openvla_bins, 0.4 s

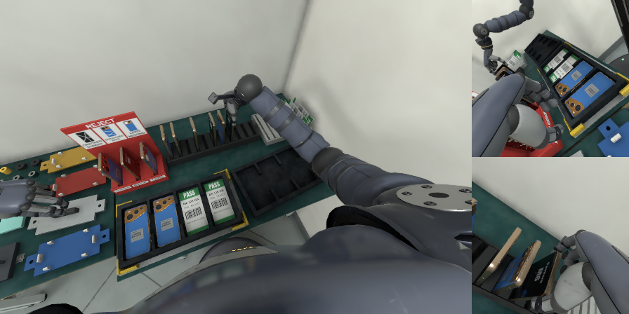R -23 -166 703, -6 54 84, -35 -80 49, 48, tips 15 4 125, 15 90 126, 6 44 68, -10 40 60, -21 39 55. L -475 142 455, 16 46 87, -97 24 5, 28, tips 15 -26 125, 23 -68 125, 6 -68 125, -10 -40 66, -21 -39 60. Base. Camera 674, 0 -52 -85

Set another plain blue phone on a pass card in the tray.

135 118 91 128 128 128 90 128 128 128 128 128 128 128 128 125 128 129 127 128 129 126 128 128 128 128 128 128 74 128 128 128 128 128 128 128 128 128 128 128 128 128 128 128 128 128 128
